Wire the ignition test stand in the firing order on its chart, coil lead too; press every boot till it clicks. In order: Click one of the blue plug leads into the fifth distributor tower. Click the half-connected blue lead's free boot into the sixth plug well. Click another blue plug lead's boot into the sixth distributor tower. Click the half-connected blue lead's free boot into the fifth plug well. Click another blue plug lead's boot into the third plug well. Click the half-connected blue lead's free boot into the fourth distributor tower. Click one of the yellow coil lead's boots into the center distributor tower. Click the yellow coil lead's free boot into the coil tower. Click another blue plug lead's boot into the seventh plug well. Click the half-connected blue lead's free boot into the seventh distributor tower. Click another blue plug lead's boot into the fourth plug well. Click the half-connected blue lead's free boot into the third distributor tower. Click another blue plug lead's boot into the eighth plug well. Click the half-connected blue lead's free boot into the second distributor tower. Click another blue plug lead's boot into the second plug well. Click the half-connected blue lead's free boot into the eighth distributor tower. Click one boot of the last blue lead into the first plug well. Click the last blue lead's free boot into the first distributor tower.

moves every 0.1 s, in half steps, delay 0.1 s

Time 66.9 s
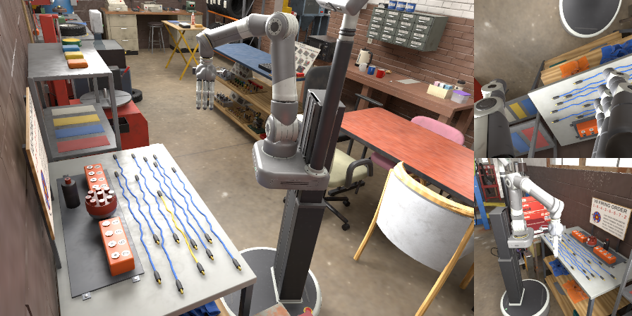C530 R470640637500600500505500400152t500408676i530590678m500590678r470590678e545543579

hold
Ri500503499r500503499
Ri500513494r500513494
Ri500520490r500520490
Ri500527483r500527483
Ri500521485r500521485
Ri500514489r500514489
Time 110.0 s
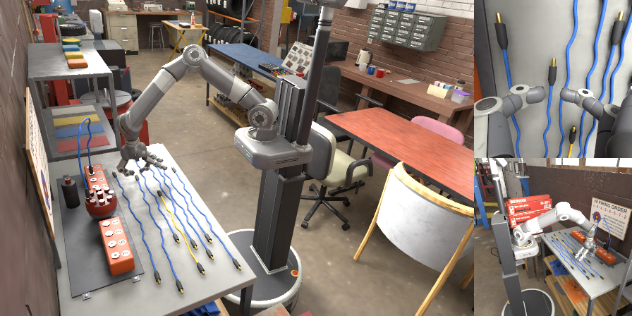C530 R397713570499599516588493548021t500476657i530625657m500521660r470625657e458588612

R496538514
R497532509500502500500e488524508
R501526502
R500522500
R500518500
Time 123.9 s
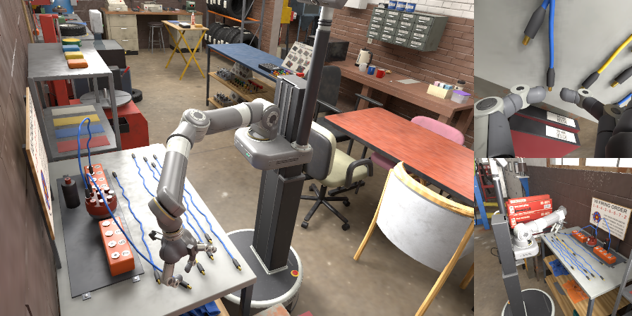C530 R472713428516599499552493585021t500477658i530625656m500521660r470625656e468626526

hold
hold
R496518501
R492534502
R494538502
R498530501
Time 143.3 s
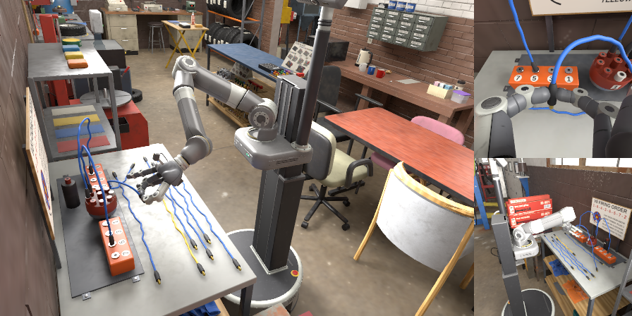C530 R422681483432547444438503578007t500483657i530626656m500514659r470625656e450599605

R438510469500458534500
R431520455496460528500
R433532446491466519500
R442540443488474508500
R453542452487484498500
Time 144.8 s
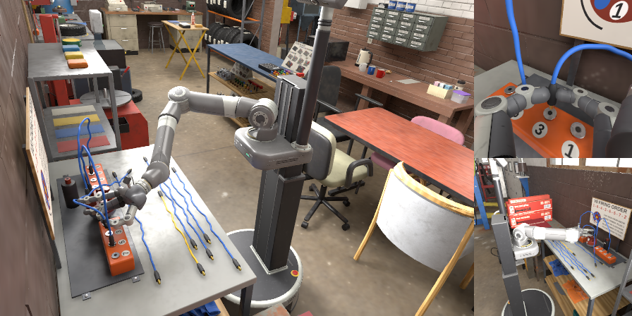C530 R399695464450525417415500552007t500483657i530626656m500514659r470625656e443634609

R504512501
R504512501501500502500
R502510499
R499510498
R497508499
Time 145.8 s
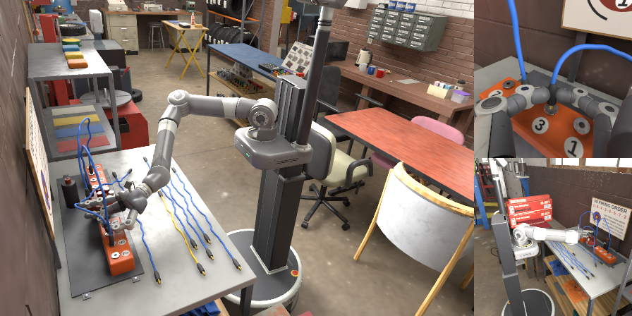C530 R399700463449525417415499552007t500483657i530626656m500514659r470625656e443638608

R503508503
hold
R501506504
hold
hold
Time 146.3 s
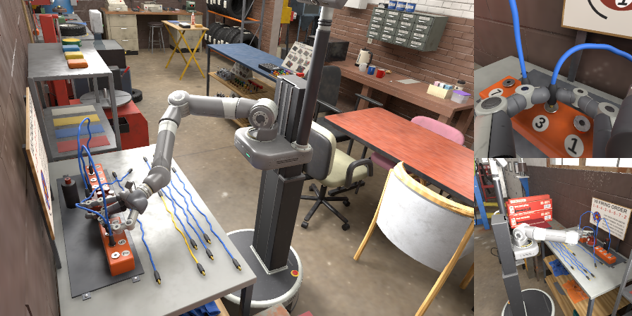C530 R400700464449524417415499552007t500483657i530626656m500514660r470625656e443639609

hold
R501510504
R501516504
R501522504
R501524504501500497500
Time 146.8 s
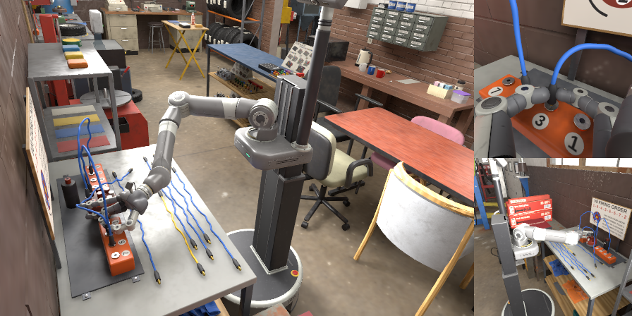C530 R400701464449524417415498552007t500483657i530626656m500514660r470625656e443640609

R501528502
R501530502
R501524502
R501522502
R500514500
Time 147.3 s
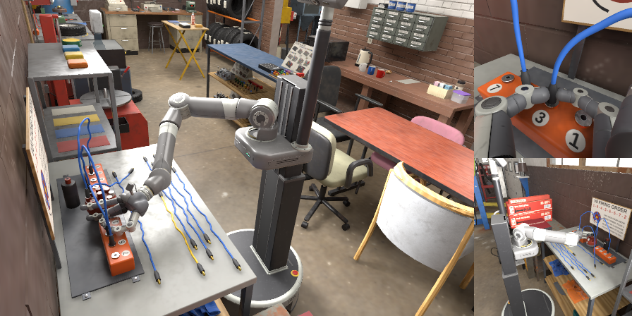C530 R400703464449524417415499552007t500483657i530626656m500514660r470625656e443642609

R500506500
hold
R500506500
R502506499
hold
Rt500511494m500481489r500502498
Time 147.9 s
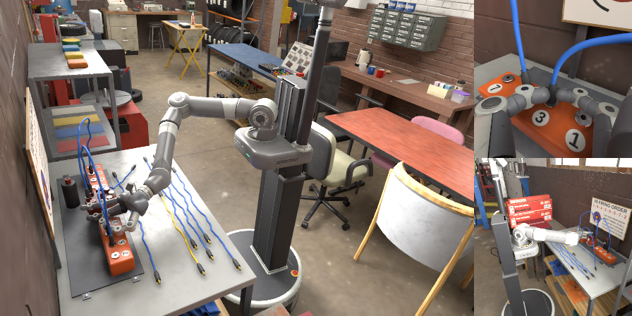C530 R400703464449525417415499552007t500483657i530626656m500514660r470626656e443641609

R502502499500500500500t500504498i500501499m500493497r500501499
R503500501t500499500i500501500m500501500r500501500
R503500501t500498500m500502500
R503500503499502498500t500496500m500502500
R516498505498506494500t500495500m500503499r500499502
R534496508497510490500i500500501m500505499r500499502
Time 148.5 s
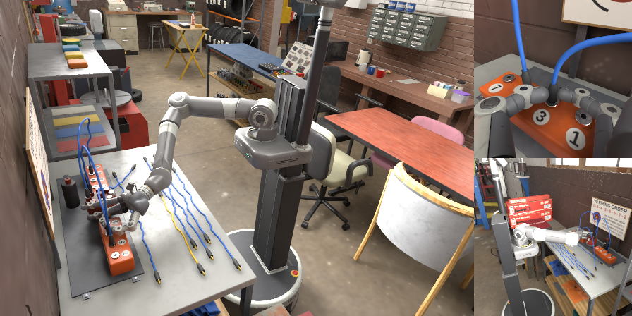C530 R401703465449525418415500553013t500480658i530626656m500517660r470625656e443641610

R551490515494518481500t500497500i500499501r500500501
R564484524493526471500m500501499
R567476531491530465500
R562470537492532461500m500500501
R552462544491532457500m500499500
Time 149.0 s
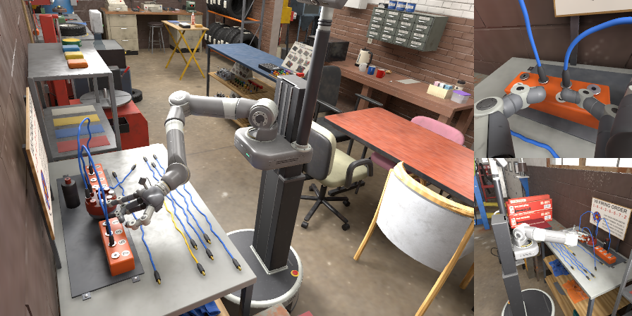C530 R416698471440533428431524569022t500477657i530623659m500522660r470625657e444640613

R540456554491532459500e507490529
R522444571497530463500
R504434587503526470500
R486432597510518480500e531406572
R473434601516510491500e546398578
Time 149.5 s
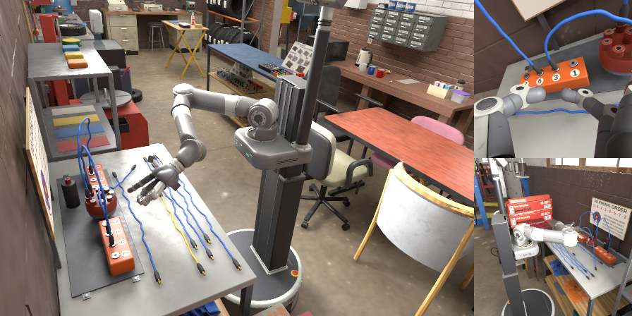C530 R423684491436552443463545582021t500476658i530623659m500521660r470625657e449626627

R463442602523502499500e557392574
R459448603528498504500e566394569
R456454606533494506500e573404565
R456462608536490508500e577414559
R457470610540486506500e577426551
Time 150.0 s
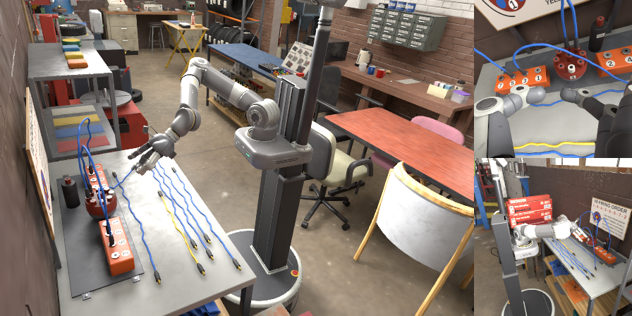C530 R413670520436564457462522590021t500476658i530623659m500521660r470625657e467600646

R459478609542484506500e574438542
R462488606539484504500e568452535
R465494601540482502500e557462528
R469502600541480498500e545474522
R470510598541478496500e536484520
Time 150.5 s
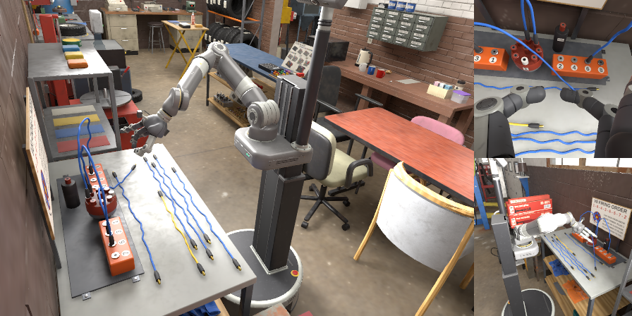C530 R403667550439574473447487584021t500476658i530623659m500521660r470625657e485589656

R470518598539476492500e524496517
R470526598540474487500e512504513
R468538598539472484500e497516509
R467550594540472479500e480526502
R466564586536470474500
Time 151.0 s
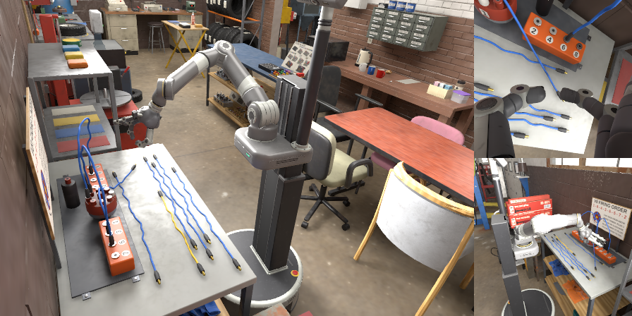C530 R395675577453588489426468559021t500476658i530623659m500521660r470625657e487592660

R468576573533470471500
R469590560532470467500e437546472
R470598545529470466500e425560461
R474596525524476469500e427558454
R481586512519482475500e437552453
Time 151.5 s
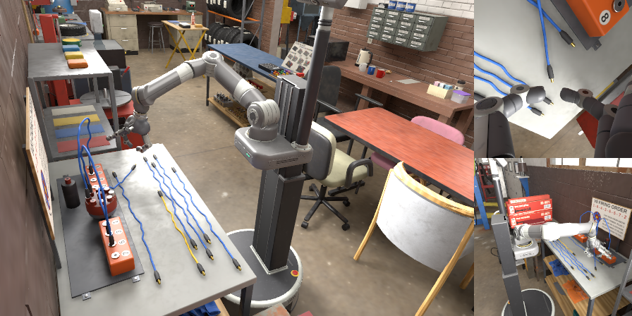C530 R388699595483598505405482526021t500476658i530623659m500521660r470625657e470607653

R486570502515486481500
R491554497510490486500
R495530497506494494500
hold
hold
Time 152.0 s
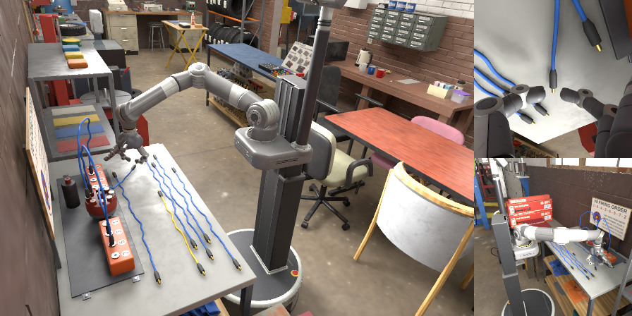C530 R385713596496599514401494515021t500476658i530623659m500521660r470625657e461615645

hold
hold
R497516499501496502500
R495532497501492502500
R496538499500492500500
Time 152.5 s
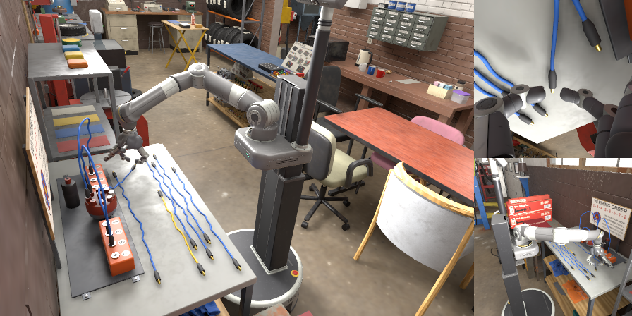C530 R385715596495599514401493513021t500476658i530623659m500521660r470625657e460617645

R496530501
R500524500501498502500e497520503
R502520499e497520503
R500516500
R500512500
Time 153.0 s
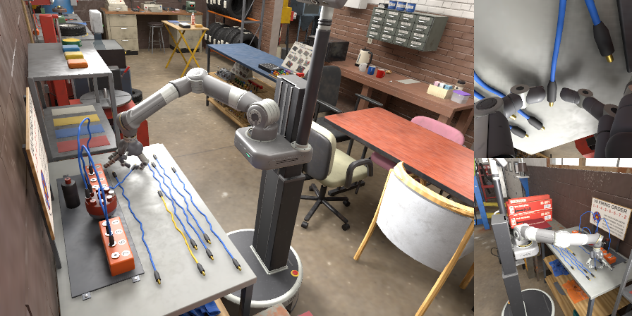C530 R384723596494599515401493510021t500476658i530623659m500521660r470625657e460622646

R500506500
hold
R499504498t500499501
Rt500499502
Rt500503501i500502498m500496500
Rt500504501m500495500
hold
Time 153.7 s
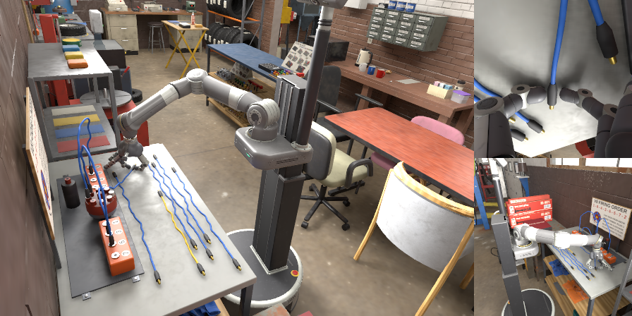C530 R384724596494599514401493510016t500479657i530622659m500518660r470625657e459622646

Rt500503501m500495500
Rt500498501m500495500
Rt500502499i500501499m500492496r500498502
Rt500508495i500498502m500484490r500494505
R501504502t500514493i500494505m500478485r500493506
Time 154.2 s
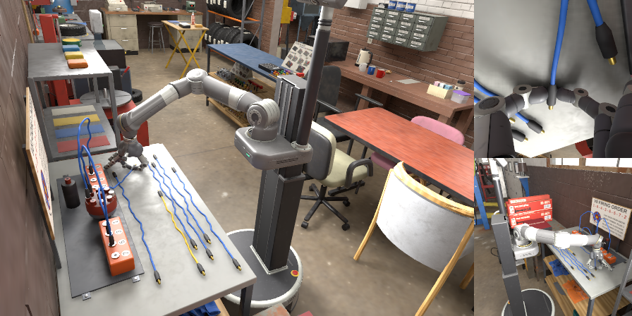C530 R384724596494599514401492510010t500481656i530621660m500514659r470623659e459622646

Rt500513493i500491507m500480487r500492506
Rt500515493i500490508m500478487r500492506
Ri500490508r500492506
Ri500491507r500492505
Rm500477486r500492505
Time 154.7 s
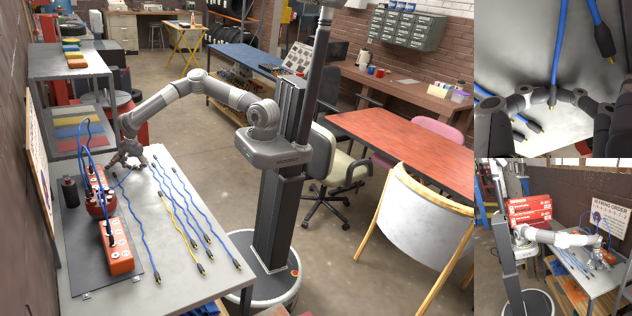C530 R384724596492599514401491510008t500483656i530616664m500514659r470610668e460622646

Ri500507494r500509493
Ri500511490r500514490
R499504498r500514490
Ri500511490r500510491
Ri500506494
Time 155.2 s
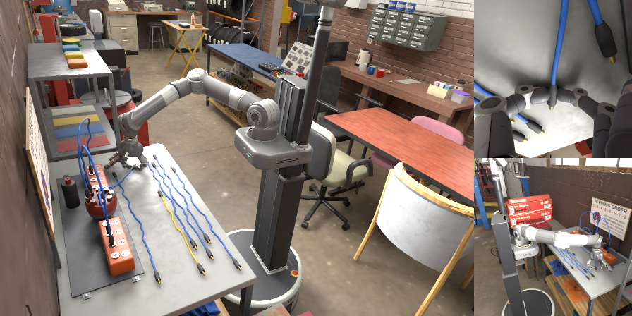C530 R384724596493599514401492510008t500483656i530622659m500514659r470623659e460622646

Ri500503498
hold
hold
hold
hold
R500476500498504501500
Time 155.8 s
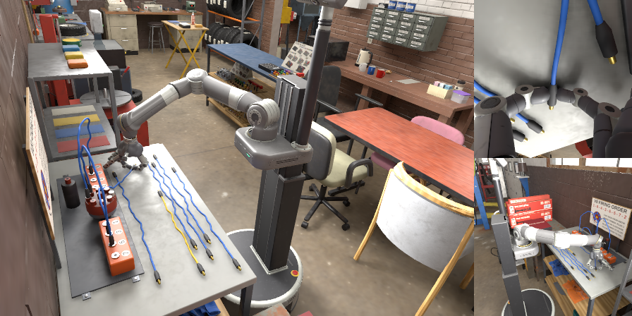C530 R384724596494599514401492510008t500483656i530625657m500514659r470626655e459622646

R500446500497508503500
R500418500495512504500
R502402499493516504500e524444511
R501388497490520507500e533440517
R503380495486524509500e538432515
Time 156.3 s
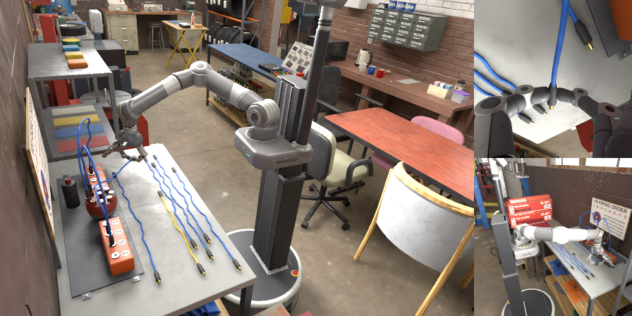C530 R384705595491599510403489521008t500483656i530625657m500514659r470626655e466608649

R505376488484528509500e540428508
R505378475482530510500e541432504
R505384456481532512500e538434494
R509394441481532514500e534436487
R510412419481532514500
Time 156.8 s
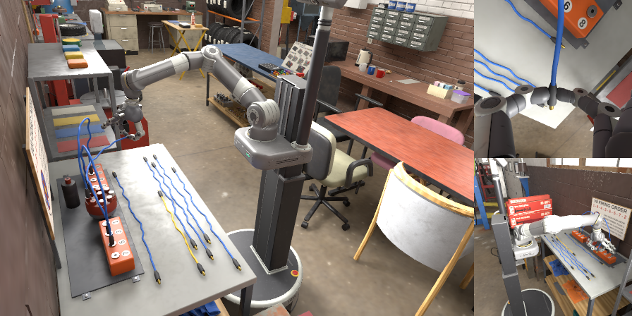C530 R385672588480598499415483549008t500483656i530625657m500514659r470626655e477589649

R511430402480532515500
R509446390480534517500
R512458385483534518500
R514468378485532517500e501448430
R514476378487532519500e499448416
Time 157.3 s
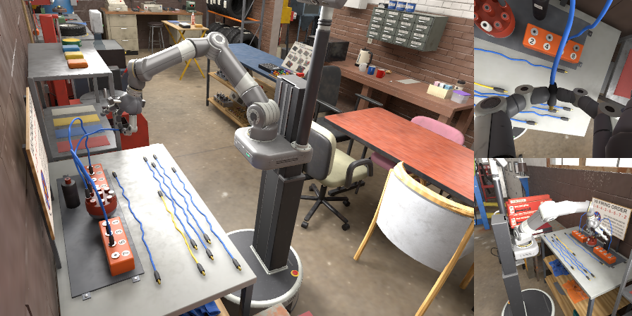C530 R388655559463593492438482577008t500483657i530625656m500514660r470626655e479573634

R512484379488534523500e500448401
R513492381488534523500e500454393
R511498389490530522500e497468396
R509502401493526523500e488486407
R508510412493526523500e484498409
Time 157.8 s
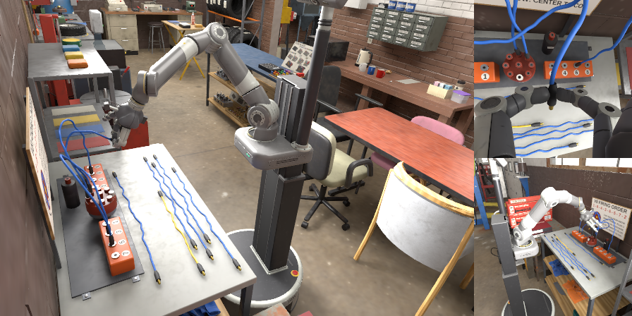C530 R390652527444583498469481593008t500483657i530625656m500514660r470626655e477563606

R507518416492526521500e483506405
R504526419495524523500e479516402
R502536428495526525500e476526398
R498544440496528528500e475536395
R495550449498528532500e476546390
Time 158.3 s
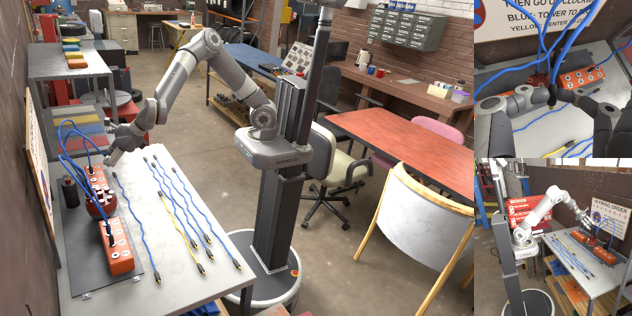C530 R391659505428569510498484599008t500483657i530625656m500514660r470626655e471568578

R491556457499530536500e478560383
R485562465500532540500e482576376
R476562472501532544500e486592375
R469562481502532547500e492606381
R464556492504526545500e495610397
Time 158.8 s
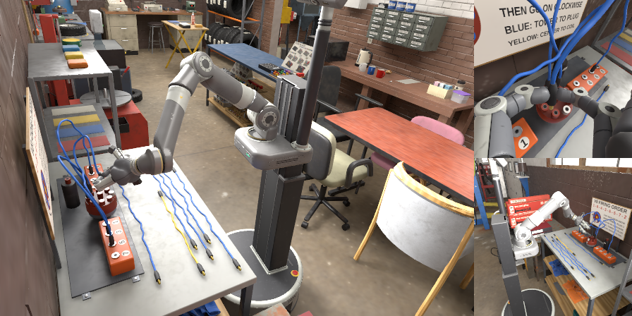C530 R386673495415540533532491594008t500483657i530625656m500514660r470626655e467590546

R460548500505520536500
R462536506503516529500
R467528508503510522500
R477518507502506514500
hold
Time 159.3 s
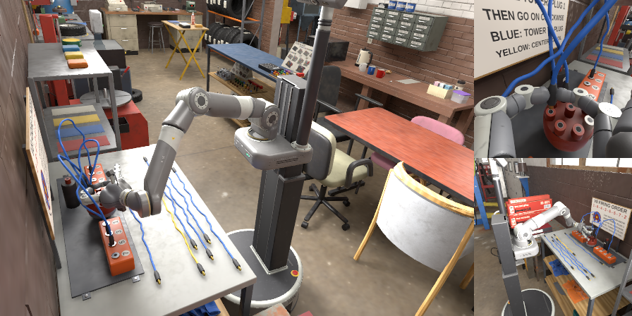C530 R376683495413515548548500588008t500483657i530625656m500514660r470626655e466611532

hold
R499500503
hold
hold
hold
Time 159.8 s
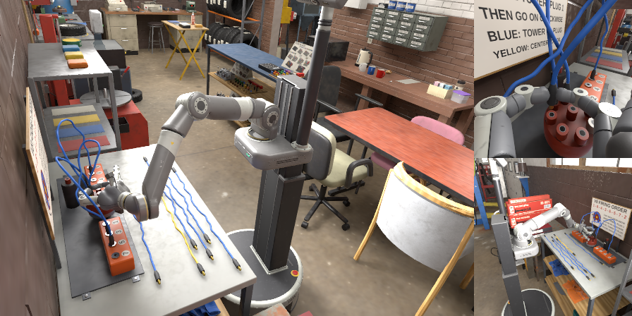C530 R376683496413514548548500588008t500483657i530625656m500514660r470626655e466611532

hold
hold
hold
hold
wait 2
R500500500
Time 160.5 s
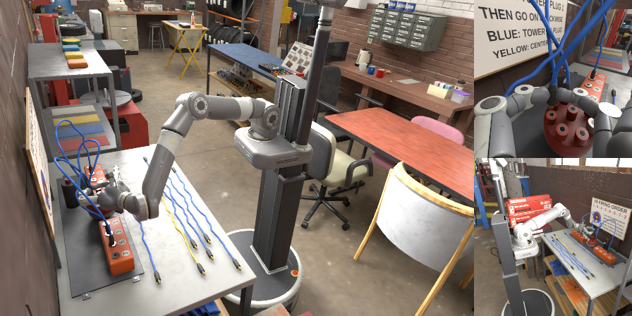C530 R376684496413514548548500588008t500483657i530625656m500514660r470626655e466611532

hold
hold
R498500501
hold
hold
hold
hold
hold
hold
hold
R499500503
hold
hold
hold
hold
R498500501
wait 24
R500506500502500499500
R504512499504500499500
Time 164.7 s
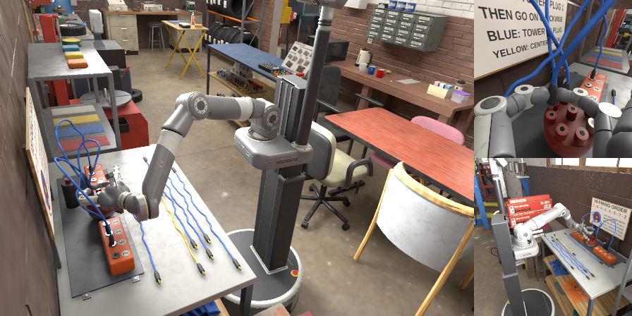C530 R376684496413514548548500588008t500483657i530625656m500514659r470626655e466611532

R504514499
R500512500501502497500
R500510500
R498510501
R496510501
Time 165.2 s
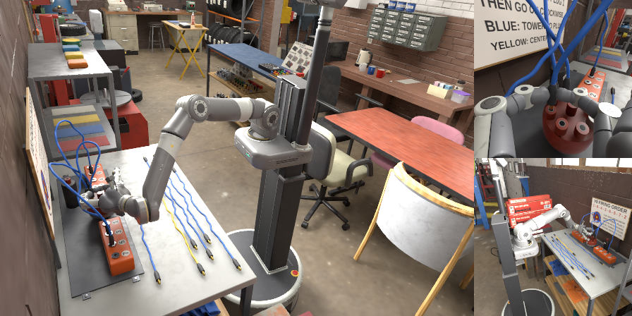C530 R376687496414514548549498587008t500483657i530625656m500514659r470626655e466613531

R496508501
R498508501
R500508500
R502508499
R502508499
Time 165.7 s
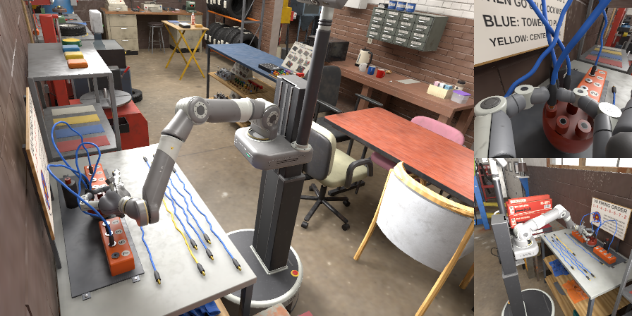C530 R376689496414514548549498587008t500483657i530625656m500514659r470626655e466615531

hold
hold
hold
hold
R498512501
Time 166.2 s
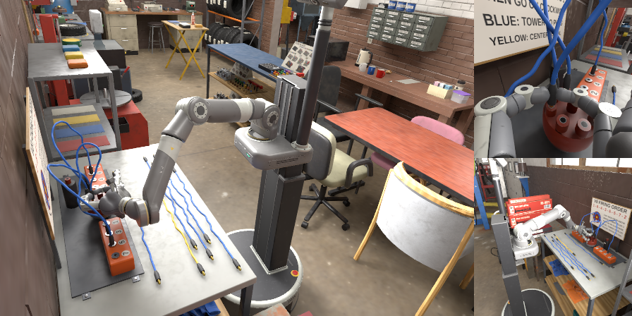C530 R376689496414514548549498587008t500483657i530625656m500514659r470626655e466615531

R498518501
R498522501
R498524501
R498528501
R499530503
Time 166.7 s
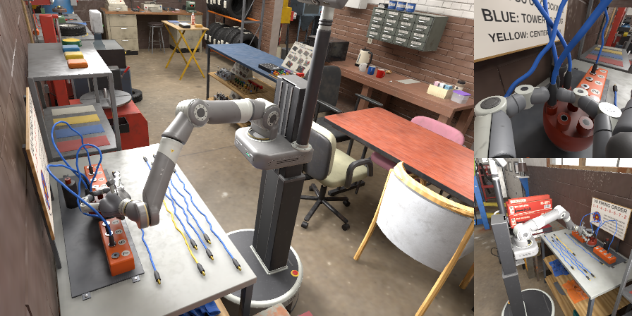C530 R376692496413513548549499587008t500483656i530625656m500514659r470626655e466617530

R499524503
R499522503
R499514503
R499506503e495504504
hold
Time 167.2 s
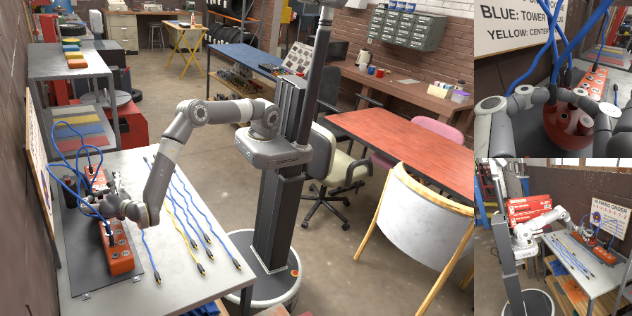C530 R376692496413514548548498587007t500483656i530625656m500514659r470626655e466617531

hold
R499506503
hold
Rt500496501m500498498r500499502
R498504501t500492502m500509501
R498502501t500491502m500511500
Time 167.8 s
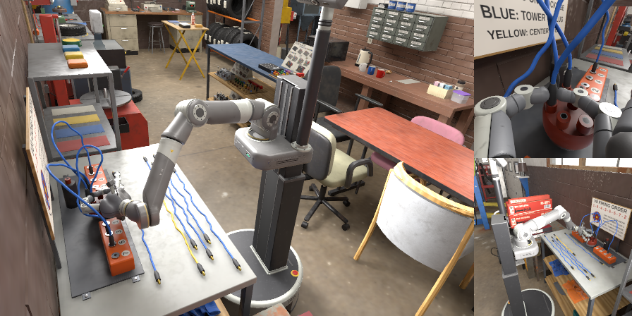C530 R376692496414514548548498587012t500480657i530625656m500516659r470626656e465617531

R500500500t500492502m500510501
R504498499500500500500m500503500
R518496492499492496500m500498500
R532494488498482492500t500499500
R544488488498474488500
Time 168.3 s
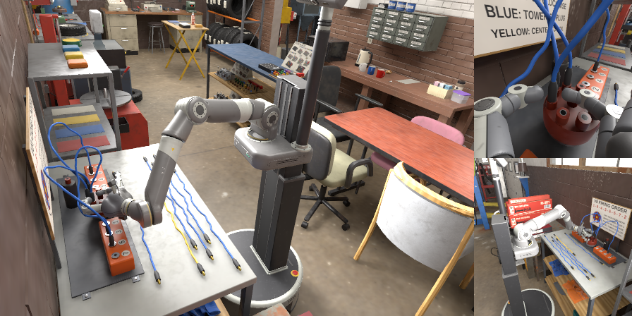C530 R380691494411517542542498591026t500473659i530625656m500522660r470625657e466611533

R552486492497468484500t500502499
R552488500496464480500t500503499e495412564
R547490508497460478500t500504499
R541492516501456477500
R541494523503452476500
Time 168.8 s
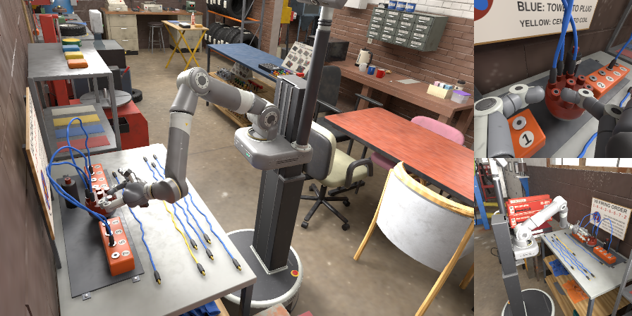C530 R393689494406535508507495600022t500476658i530625656m500522660r470625657e466588550

R538498528505450475500t500501500
R534502533507450475500e505436610
R531504538509452474500e511442610
R528506542511452476500
R526508544514450477500
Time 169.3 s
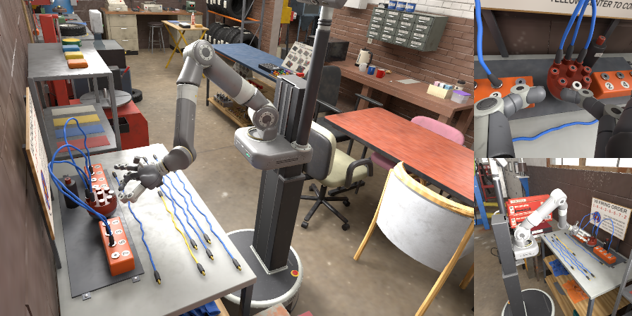C530 R403690502422555472461491592022t500477658i530625656m500522660r470625657e469571577

R525508547518450478500
R523510552520452477500
R523512552521454479500
R523512554523454480500
R521512554525454480500
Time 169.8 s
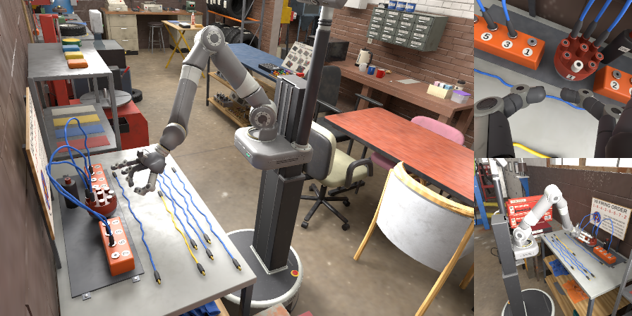C530 R412693515451575455423488563022t500477658i530625656m500522660r470625657e477562595

R523512554528456481500
R523512554530456482500
R523512554531458486500
R523512552534458487500
R521516548537458490500
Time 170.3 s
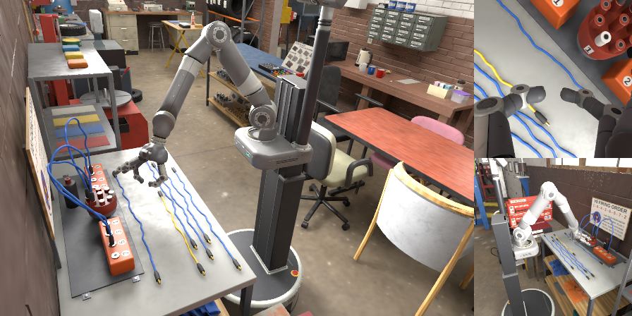C530 R420697530481592465403488523022t500477658i530625656m500522660r470625657e483557592

R519520546537460492500
R517522541536460495500
R516524539537458499500
R513530534536458501500
R512534526535456504500
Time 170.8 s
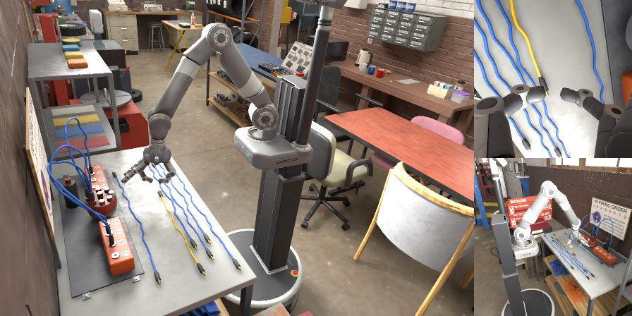C530 R427704542493599492402491480022t500477658i530625656m500522660r470625657e483558580

R508540518532456509500
R504540511528460510500
R501526504517476507500
R497508499507492502500
R496500499503498501500
